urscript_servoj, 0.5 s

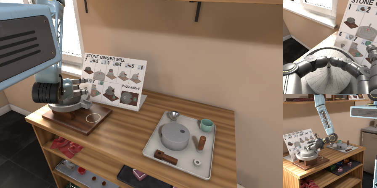R joints -17 81 6 123 -5 -89 82, 606 257 168, 82 40 -42, 43 -90 -1, 4, tips 0 -17 158, 30 97 176, 0 10 160, -30 95 176. Torso joints 907. Camera -44 -301 596, 83 20 -51, 24 -97 2
servoj([-0.2994, 1.4212, 0.1011, 2.1464, -0.0848, -1.5537, 1.4347])
rq_move(248)
set_thumb([0.000, -0.017, 0.158])
set_index([0.030, 0.097, 0.176])
set_middle([0.000, 0.010, 0.160])
set_ring([-0.030, 0.095, 0.176])
set_torso([0.907])

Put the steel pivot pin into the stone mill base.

servoj([-0.2988, 1.4359, 0.1013, 2.1339, -0.0864, -1.5553, 1.4335])
rq_move(255)
set_thumb([0.000, -0.012, 0.156])
set_middle([0.000, 0.003, 0.156])
